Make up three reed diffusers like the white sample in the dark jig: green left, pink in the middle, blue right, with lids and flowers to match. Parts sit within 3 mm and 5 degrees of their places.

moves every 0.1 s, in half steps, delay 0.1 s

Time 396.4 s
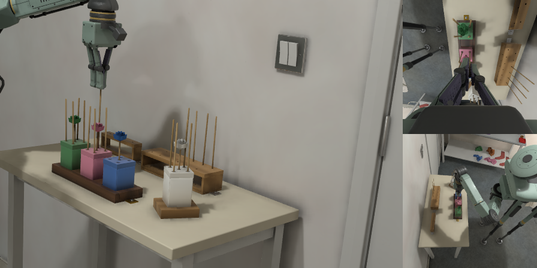C513 R441562639500600500572500570002e358535651

R501572502
R500568500
R500550500
R500526500
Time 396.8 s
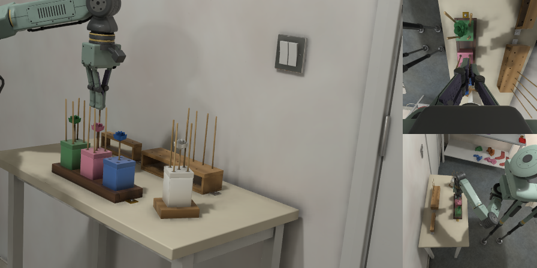C513 R441577639500600500572500570002e355540653

R500508500
hold
hold
R500502500500500500510
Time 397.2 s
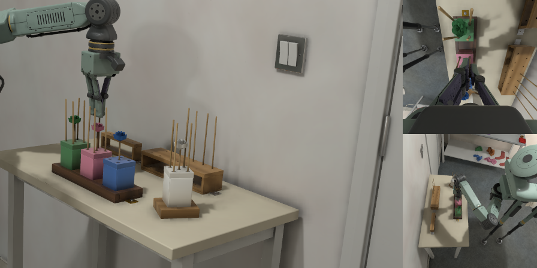C513 R441580640500600500572500570002e355542654

R500502500500500500506
hold
hold
R500488500
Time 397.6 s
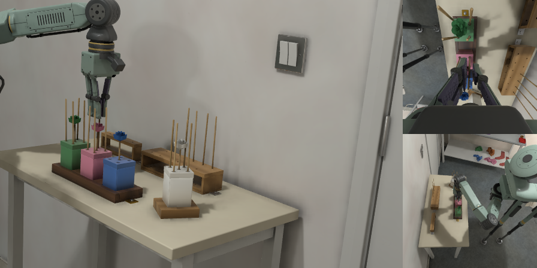C513 R441580640500600500572500570012e355542654

R500466500
R503454501
R508456503
R528466511500500500503
